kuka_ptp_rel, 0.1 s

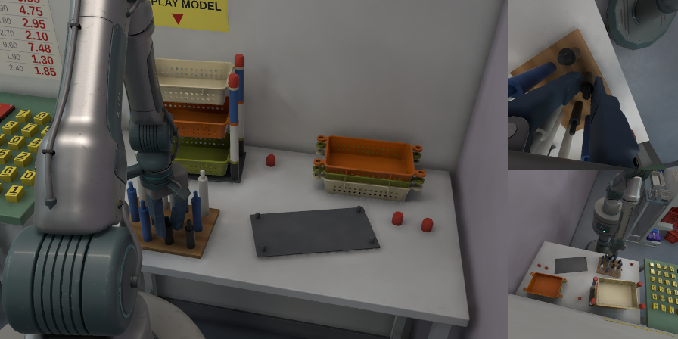R joints -25 42 122 0 16 -35, 434 188 53, 0 0 -100, -86 50 0, 19. Torso joints 253. Base. Camera -262 -369 849, 73 36 -59, 45 -89 1

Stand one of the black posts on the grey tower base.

PTP_REL {A1 0.00, A2 -1.53, A3 0.29, A4 0.01, A5 1.23, A6 -0.01}
GRIP(9.8)
